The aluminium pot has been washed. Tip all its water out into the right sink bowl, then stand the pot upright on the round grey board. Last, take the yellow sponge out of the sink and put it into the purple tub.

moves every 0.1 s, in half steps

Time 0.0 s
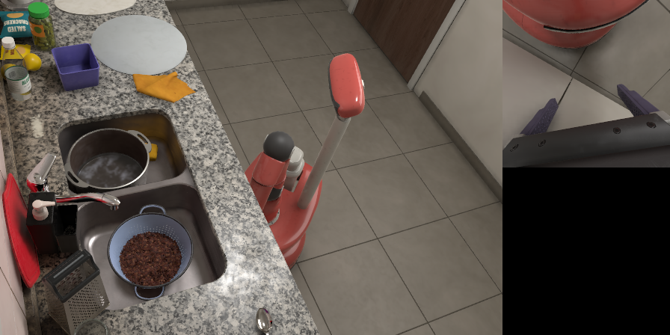C551 R555922461500600500592500461110e574787499

R500498500500500500496
R506486502500504500500
R516464503498512498496
R529438506498520498500
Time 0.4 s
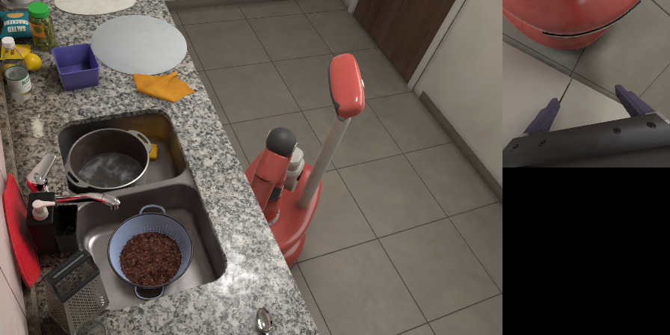C551 R558917461501600499590499456103e576786503

R537418505498528496496
R541402507496534494500
R543388509496540494496
R541380511495544492500
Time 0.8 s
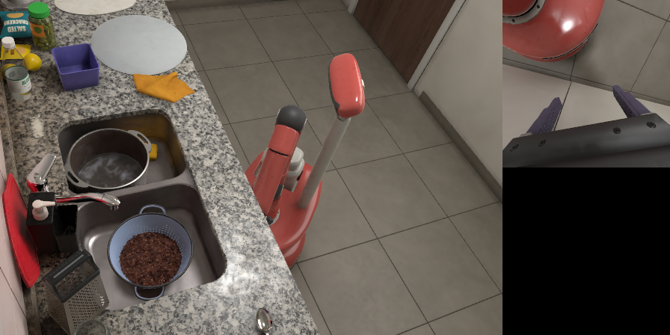C551 R565899462503600497578496437095e584783526

R537378511493544493497
R531376512491546491500
R523374512491548489496
R515372511491550487500
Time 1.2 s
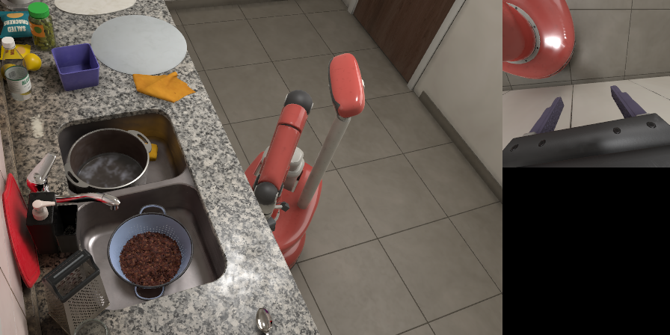C551 R572870465507599488549486414088e593786549

R509372509491550487496
R504376506489548487500
R500384504489546489496
R494400504489540491500
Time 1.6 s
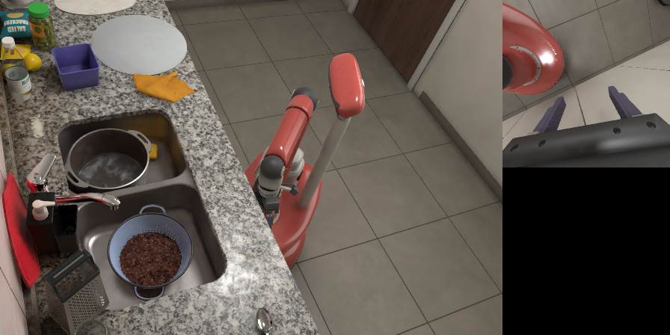C551 R574845467509597477516476404080e600791560

R492418503491534493500
R492446501494524494500
R494476498
hold
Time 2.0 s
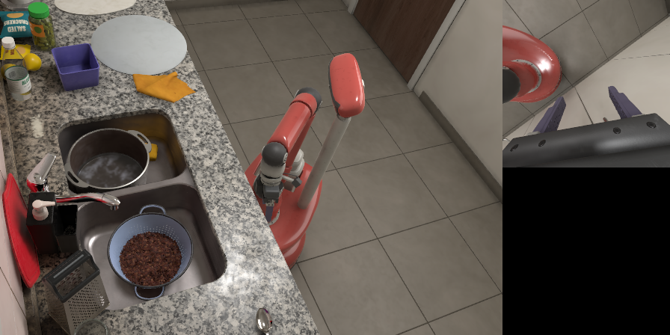C551 R573836467508596472502472404080e604792562

hold
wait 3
R496500498
hold
hold
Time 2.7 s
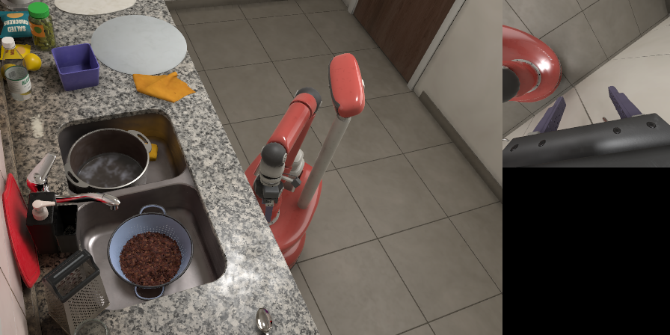C551 R572836467508596472502472404080e603792561

hold
hold
R498492500e498492500
R498478500e498476500
R498462500e500462500
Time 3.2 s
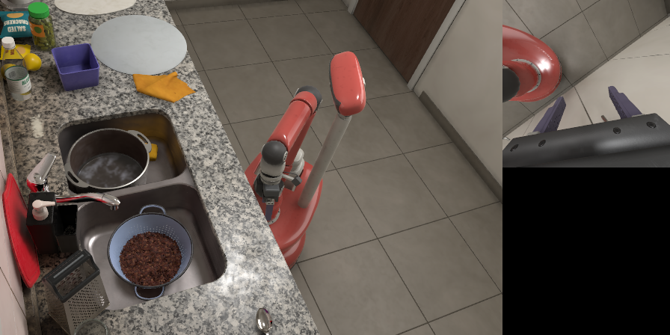C551 R572833467508596472502472404080e603790561

R498450500e500456500
R500446500e500456498
R498450498e500456498
R498456498e500456500
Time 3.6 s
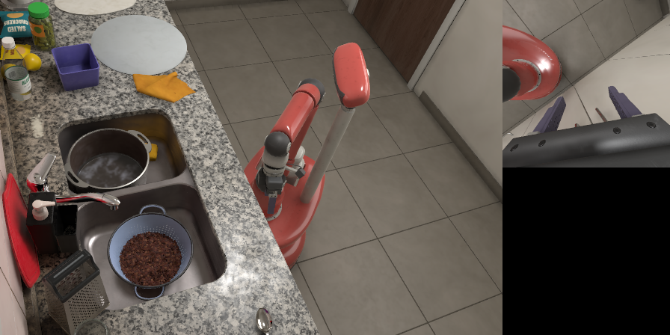C551 R572822467508596472502472404080e603781561

R498456500e500456500
R498460500e500458502
R498460500e500458502
R498458500e500458500
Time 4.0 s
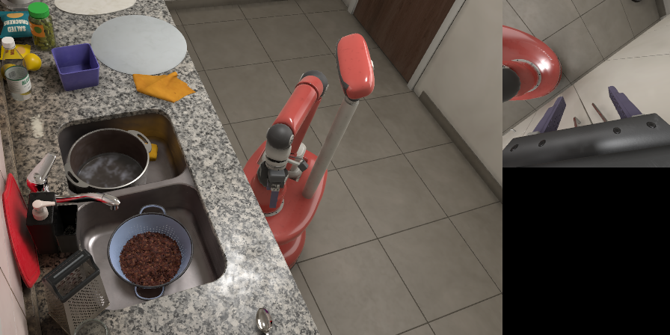C551 R572813467508596472502472404080e603772561

R498458500e500458500
R498466500e500458502
R498482500e500468502
hold
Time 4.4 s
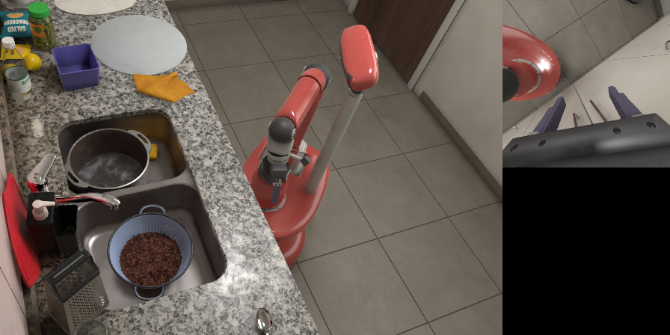C551 R572808467508596473502472404080e603764561

hold
hold
hold
R498494500500502498500
R494472498496512496500
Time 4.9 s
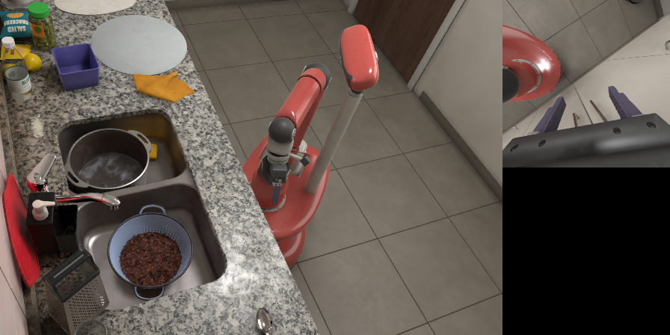C551 R572808467508596472502472404080e603764561

R488446499494522494500
R478420500489534493500
R466406499485542491500
R450400496483550491500
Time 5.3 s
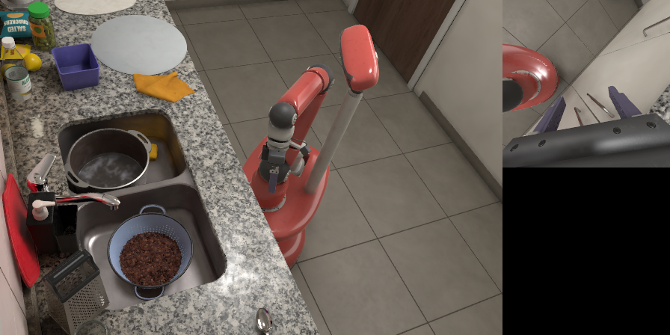C551 R568793467506593464479466408080e606764560

R431400493483554491496
R413408489483554489500
R399420488485554489490
R385434489487554489500
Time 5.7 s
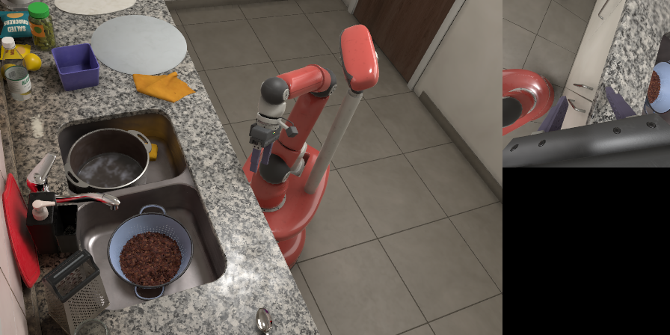C551 R552774466496588453445459428069e606761551

R377446488489552491494
R371462488489550491500
R369476490491546491493
R369488492491546489500
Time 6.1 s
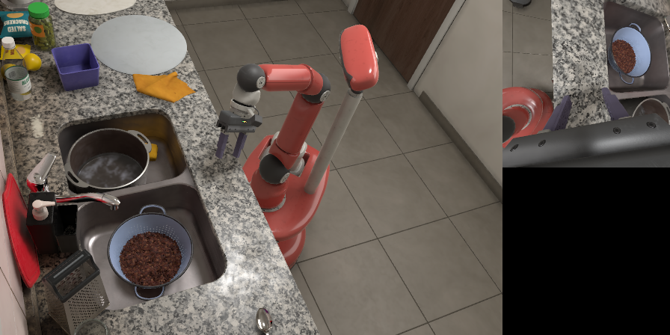C551 R527765464484585450420459455056e597756538

R367496493493544487494
R369506496495544486500
R370516500497544486494
R376530506497544484500
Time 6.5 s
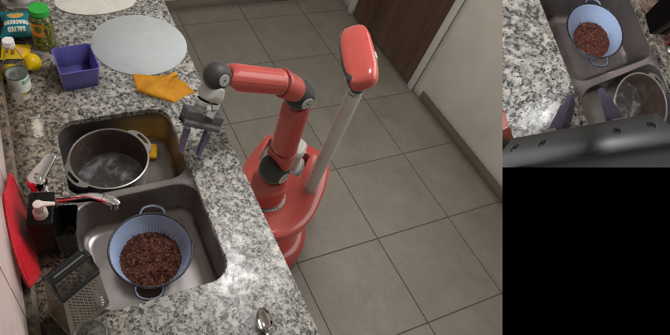C551 R500766463478585453407467485044e582754526

R382542509497542482494
R399552516498540480500
R420558523498538480500
R444556525501532484500
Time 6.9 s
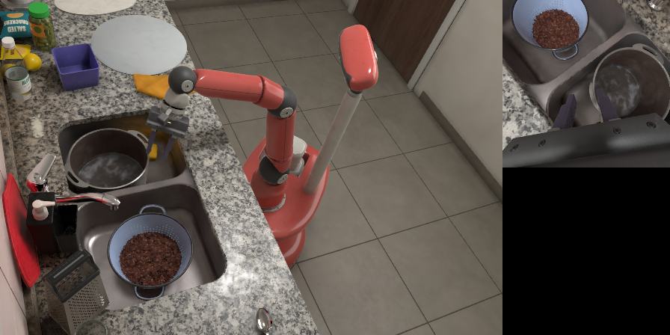C551 R478776467477588458403481513038e569756517

R464548523501524488500
R483528513500514494500
hold
hold
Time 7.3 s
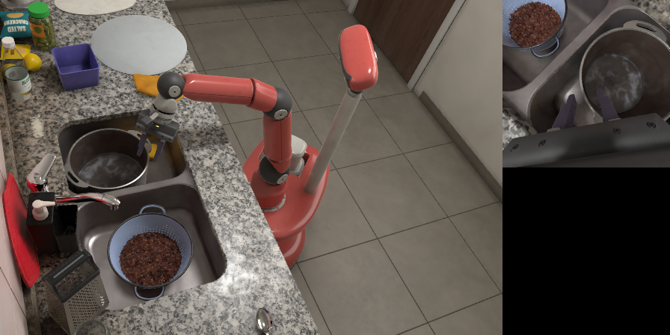C551 R473783470478589461404487524038e566756516

hold
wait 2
R502498502
R504496502
hold
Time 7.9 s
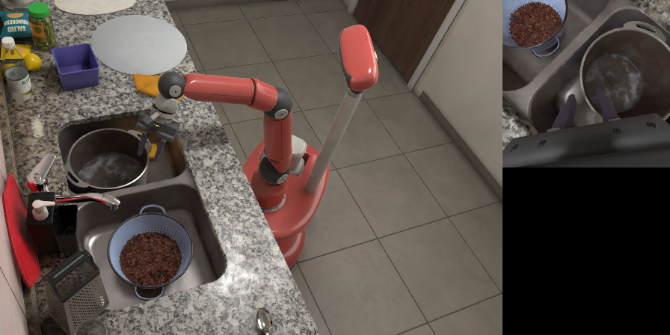C551 R473783470477589461404486524038e566756516

hold
hold
R499518486500498500500
R498540470500496500500
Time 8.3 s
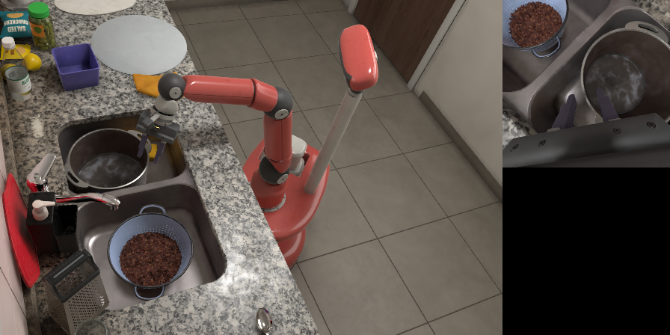C551 R473785468478589461404486523038e566756516

R493560462
R489566465
R488562471
R490550479
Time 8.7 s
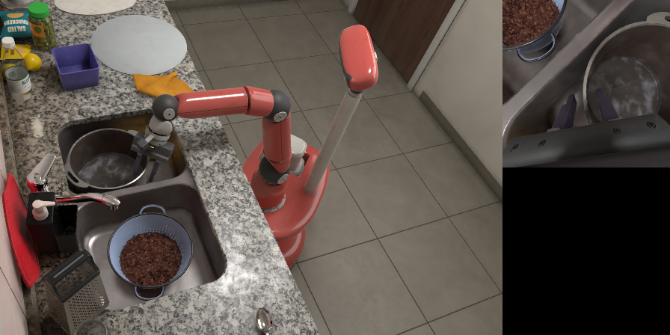C551 R471798461478589461404486522038e565757514

R493536485
R495526488
R498514494
hold
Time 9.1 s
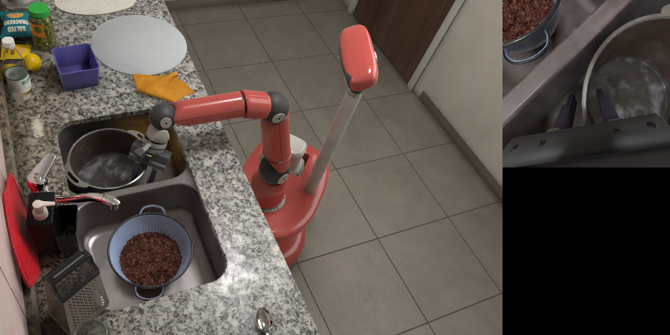C551 R469803458478589461404486523038e564757513

hold
R502498502500500500462
hold
hold
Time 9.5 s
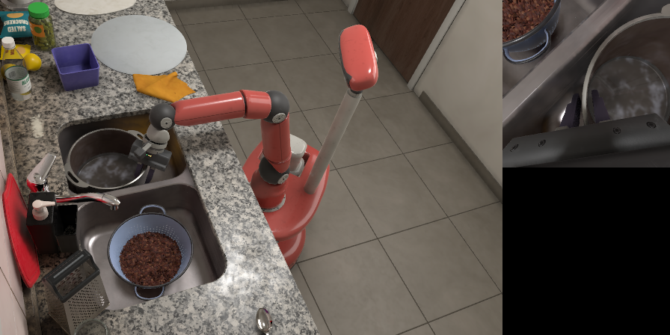C551 R470803459478589461404486523014e564757513

hold
R502498500
hold
hold
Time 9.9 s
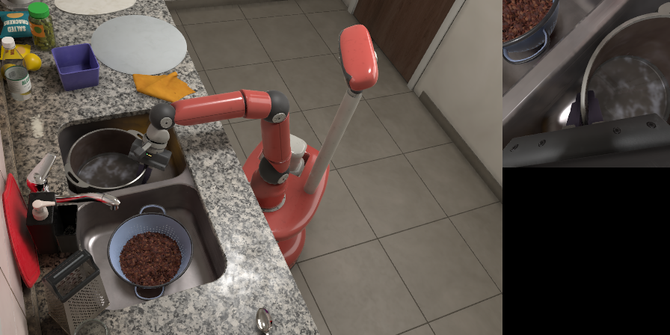C551 R469803459478589461404486523008e564757513

hold
R504478502500498498500
R506456506498498494500
R507438511495500490500
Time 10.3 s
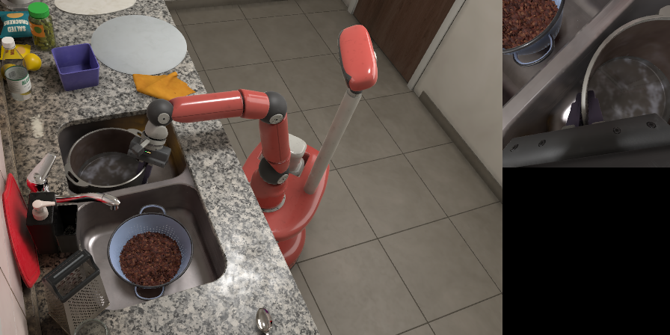C551 R470799459483590459403492522009e562758512

R507434517495504488500
R510434519497506486500
R509438517499502488500
R509438517501502488500
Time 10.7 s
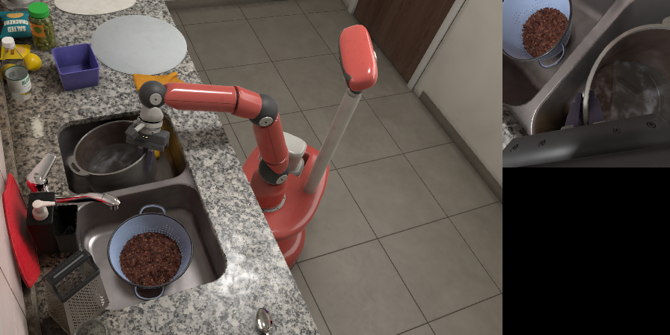C551 R472788462498589455403510524010e556760511

R509438517503502488500
R514430519503502490500
R516422521504504494500
R520418522498508496500
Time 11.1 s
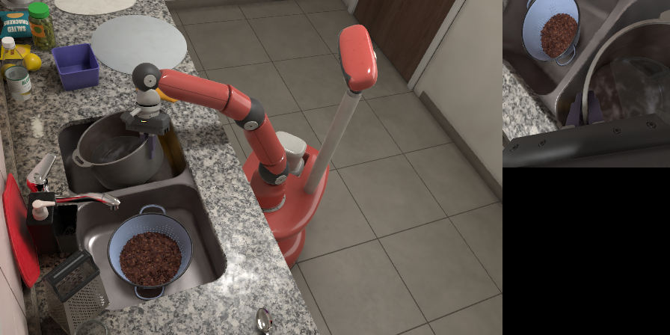C551 R475775465509589455406523526009e546764509

R524418520492514499500
R522420502484518501500
R520418478482518505500
R524424450480516504500
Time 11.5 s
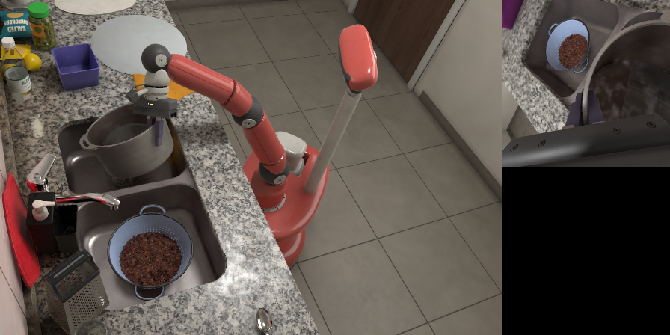C551 R479760464506582442411531534009e545764511

R525430436478514502500
R522442444478512500500
R513454465482510499500
R505472488490508501500
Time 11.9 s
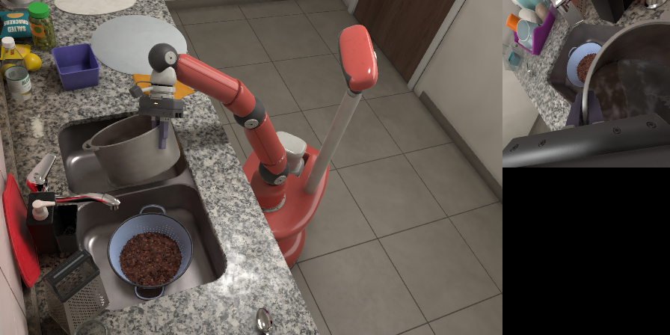C551 R483750452505570429416542535009e546763511

hold
R500494506
hold
R502492504505498510500
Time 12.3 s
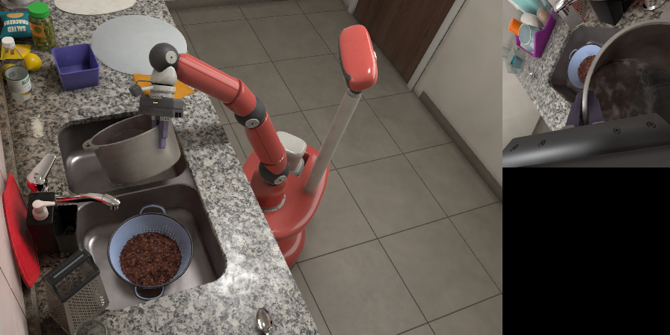C551 R483750453504570429417542536009e547763511

hold
R502488500498502506500
R502476494488508501500
R502468494484512499500
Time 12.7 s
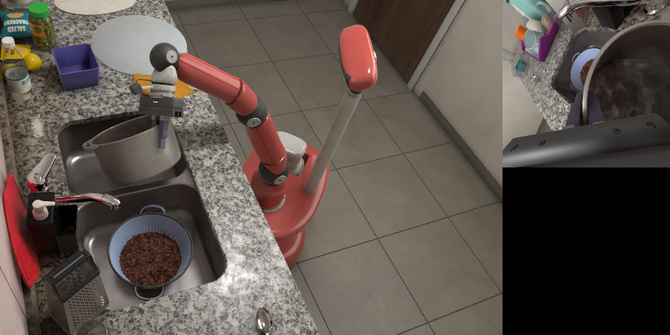C551 R482748451503565424418545536009e548763511

R498466496482512495500
R494468498479512494500
R492472503480512496500
R494476504482512495500
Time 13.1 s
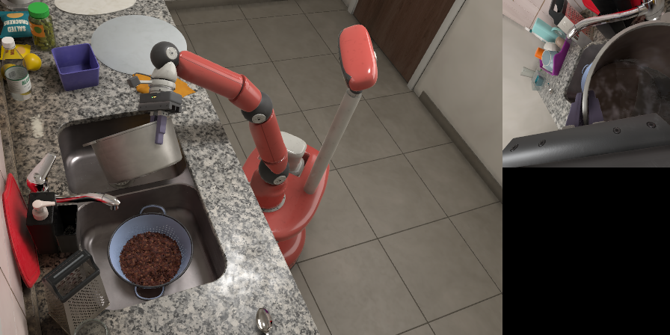C551 R481743450500552414425557534009e552761514

R496476506482510495500
R494478506481508493500
R493478509479508494500
R493480511479508492500
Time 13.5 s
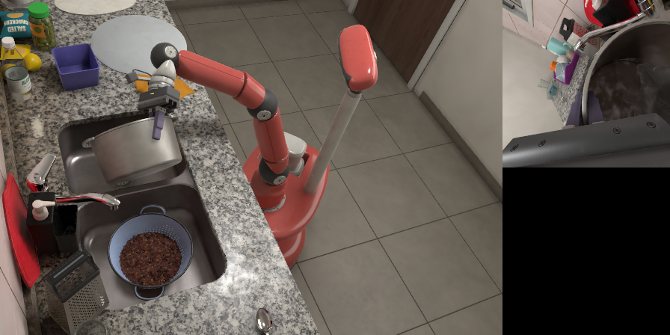C551 R479740451498538407432568529009e556759516

R495478512479508492500
R493478515479506494500
R491478517479506494500
R489480519477506492500
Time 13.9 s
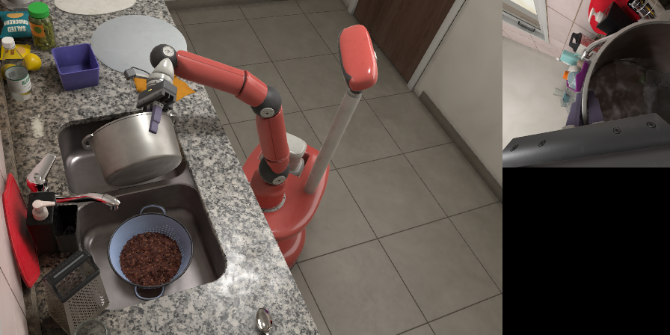C551 R477737454496523403439577521009e558758518

R492478523477506490500
R488480527477506490500
R484482531477506490500
R483482533475506490500
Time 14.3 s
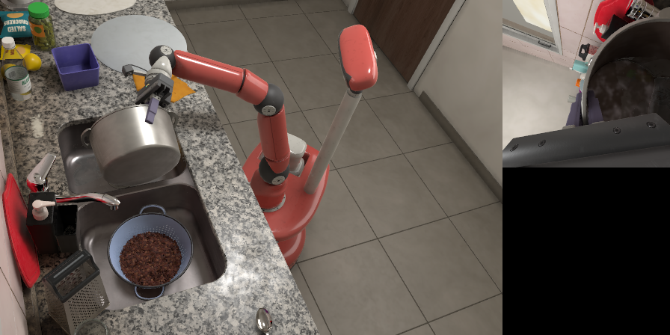C551 R473734459494507400447584510008e560757520

R483482535475506488500
R483482537475506488500
R481482540473506490500
R481484540473506490500
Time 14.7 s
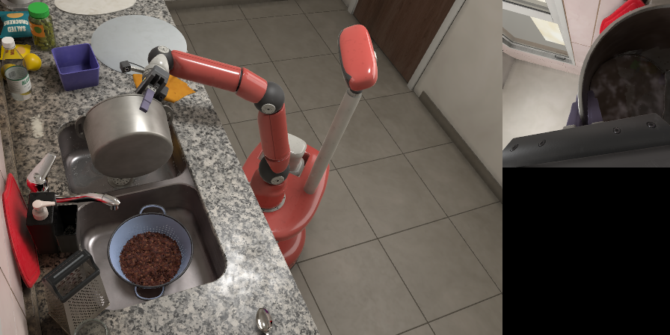C551 R469731467489491401455589497007e560757522

R483486537473504488500
R483486535473504490500
R482486532473504490500
R484488529473504490500
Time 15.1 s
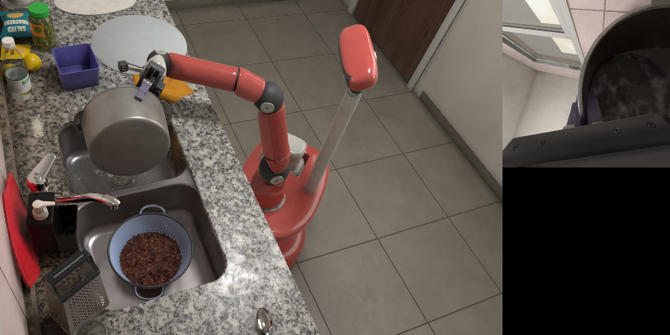C551 R465730474485475404462591482007e560757523

R486488527471504490500
R488488523473504492500
R491488519475502492500
R495490514482502495500
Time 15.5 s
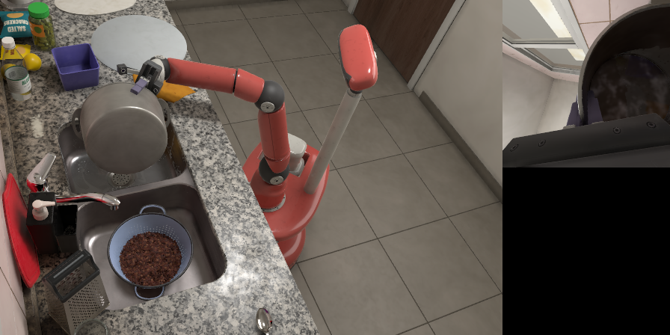C551 R462729478480462410468589469007e561757523

hold
R502492504494500500500
hold
hold
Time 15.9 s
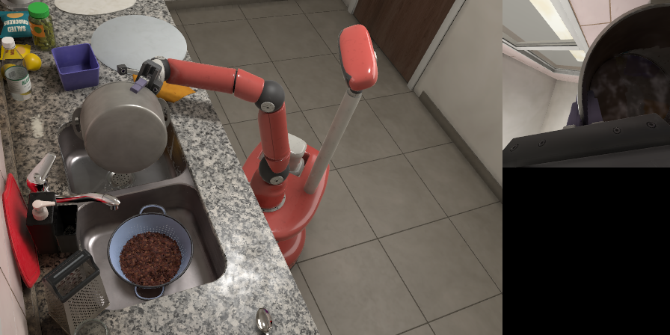C551 R462729479480461410468589468007e561757523

hold
hold
hold
R504492500
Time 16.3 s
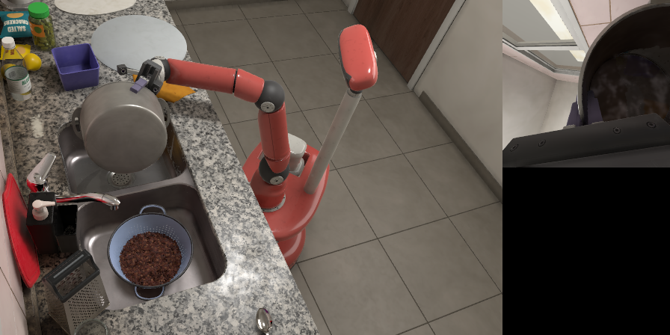C551 R462729479480461410468589468007e561757523

R506490500
hold
hold
hold
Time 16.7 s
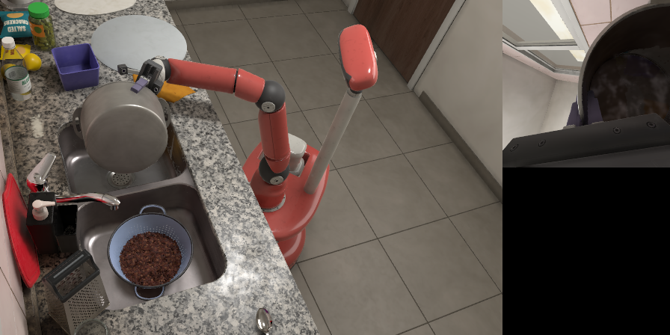C551 R462729479480461410468589468007e561757523

R504494502496500502500
R510492499502500506500
R520490494511500509500
R527486490519502515500
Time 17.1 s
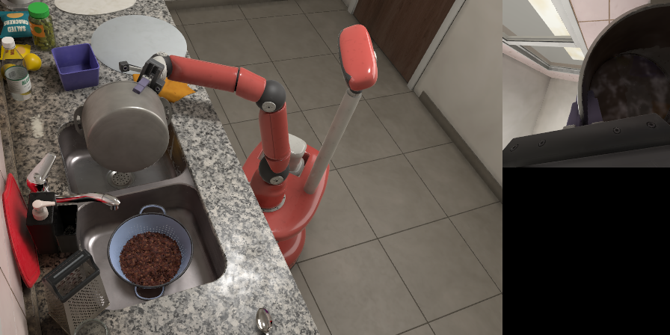C551 R464729478481468407465591476007e562757524

R533488487526502518500
R535488485528502520500
R535488485528500520500
R535486485528500522500
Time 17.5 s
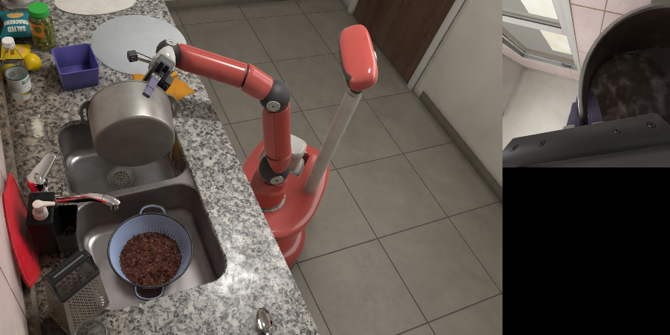C551 R471728475483490402454589499007e565756524

R535490487528502522500
R535490491530502522500
R536488493530502522500
R532490495530502524500
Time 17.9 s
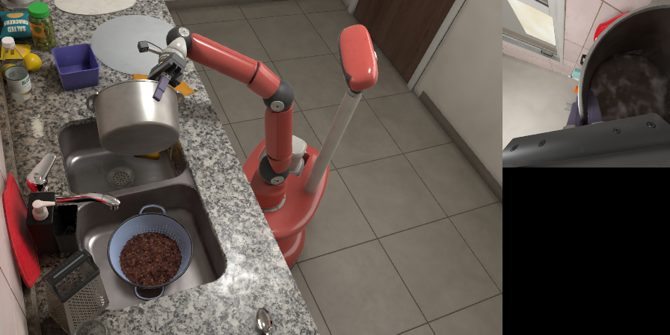C551 R477727473481512403443579521007e568756524

R532490497528500524500
R532490503530500524500
R529488510532502524500
R527488516532504524500
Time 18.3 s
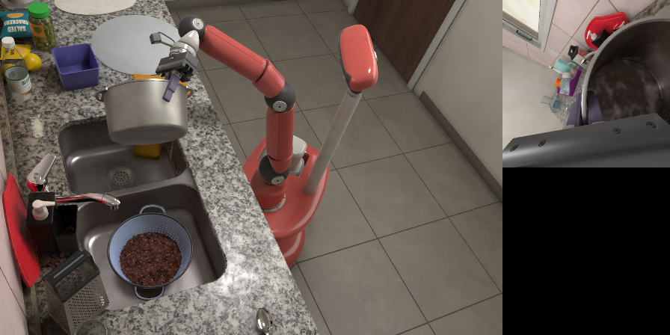C551 R483726473477533408433563539008e569755524

R524488524532504522500
R521488538534504521500
R516488549534504519500
R511490563533506517500
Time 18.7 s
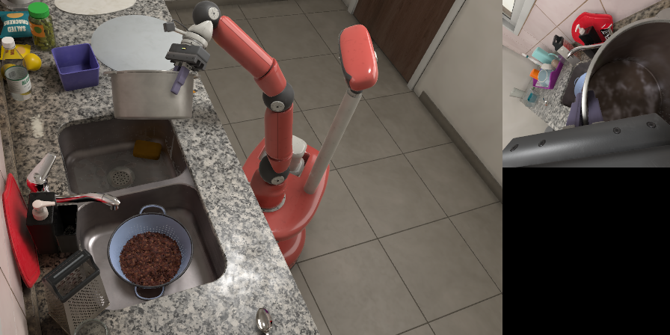C551 R487725481469552420429543555008e568756524

R506492576535508515500
R500502594535510513500
R492512605535510511500
R485524614533512509500
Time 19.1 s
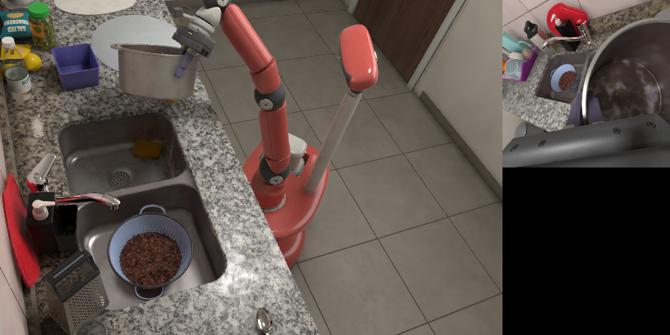C551 R487727501460568438432523569008e561757526

R479534616533512507500
R475540614531510506500
R469542613530508504500
R465542611528508504500
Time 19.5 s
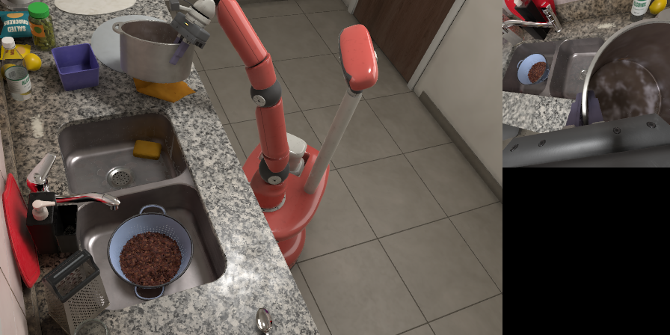C551 R482734521456577453436510576008e558758529

R463542611528508504500
R463542611526506504500
R461542609526506504500
R460542608526506504500
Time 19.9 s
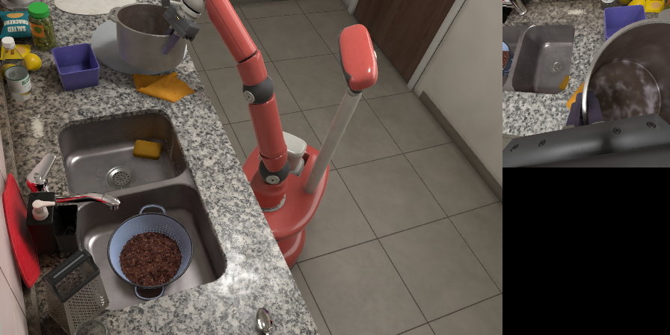C551 R475744544454583469439497580008e553760534

R462538603528506504500
R465534589524504504500
R470528573522504504500
R477522558518502505500
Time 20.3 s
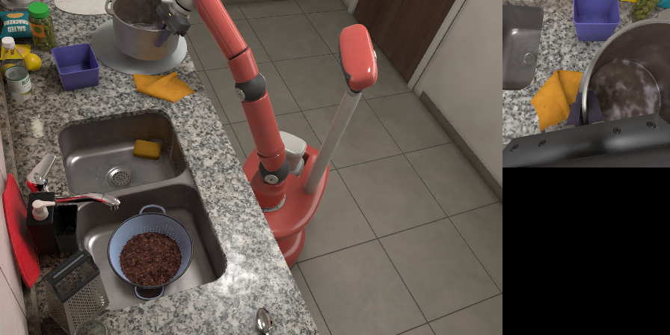C551 R467754564453587484442484580008e547763538

R484514547516502503500
R490506529
R497498510508502503500
hold
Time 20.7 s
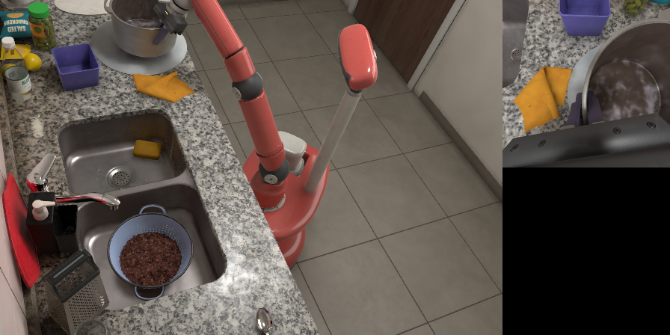C551 R465756569454588487443482580008e545764540

hold
R500490500508500505500
R500492502510500505500
R498498502510500503500
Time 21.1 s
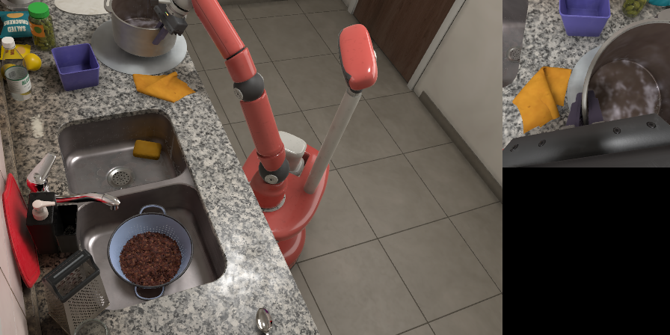C551 R465756569453588489443479579008e546764539

R492512505504500498500
R488520503502500496500
R492520503502500496500
R498512500
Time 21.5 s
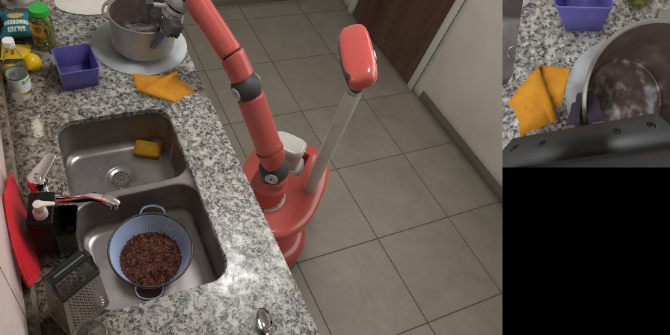C551 R463761569457589486442485580008e544765539

R500508502
R500508500502500500526
hold
hold
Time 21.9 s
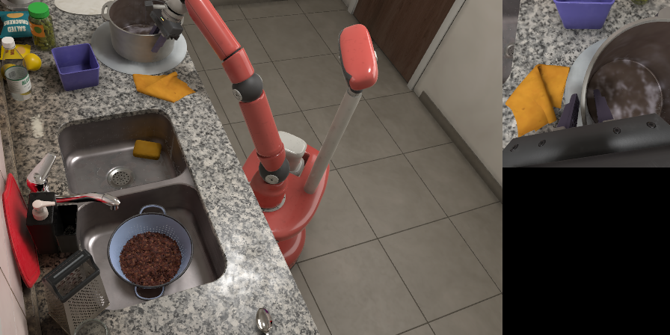C551 R463763569458590486442485580028e545764538

R500500500
hold
hold
hold
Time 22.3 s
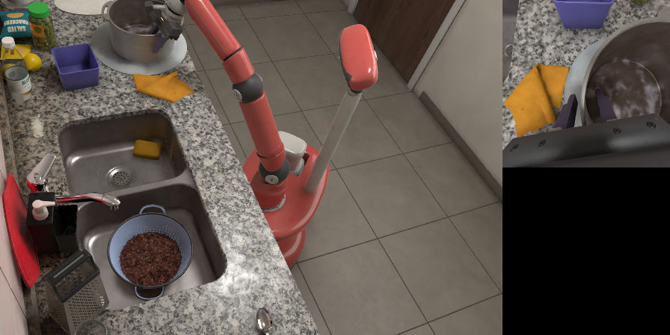C551 R463763569457590487442484580034e545764538

hold
hold
R502500498
R500502496
